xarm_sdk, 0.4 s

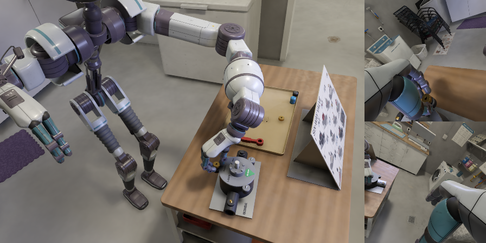R 496 -456 1292, 0 0 -100, 100 0 0, 119, tips 21 -14 152, 30 130 154, 6 130 155. L 722 -52 922, 0 0 -100, 43 90 0, 21, tips 21 -34 154, 34 -76 154, 9 -76 154. Base. Camera 1124 -569 1795, -52 49 -69, 76 64 -12
right.set_servo_cartesian([496.3, -455.9, 1292.5, 180.0, -0.1, 90.0])
right.set_gripper_position(850)
right.move_thumb(21.3, -13.6, 151.9)
right.move_index(29.9, 129.6, 153.6)
right.move_middle(5.8, 130.3, 154.5)
left.set_servo_cartesian([722.0, -51.9, 922.1, 180.0, 0.2, 154.3])
left.set_gripper_position(149)
left.move_thumb(20.7, -34.4, 154.3)
left.move_index(34.3, -75.8, 154.4)
left.move_middle(9.0, -75.6, 154.3)
base.move(0.0, 0.0, 0.0)

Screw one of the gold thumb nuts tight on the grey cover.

right.set_servo_cartesian([495.8, -454.8, 1293.1, 180.0, 0.0, 90.0])
left.set_servo_cartesian([719.8, -49.9, 922.8, 180.0, -0.2, 191.3])
left.set_gripper_position(220)
left.move_thumb(21.7, -31.3, 153.4)
left.move_index(34.3, -82.6, 154.4)
left.move_middle(9.0, -82.4, 154.3)
base.move(0.1, 0.1, 0.0)
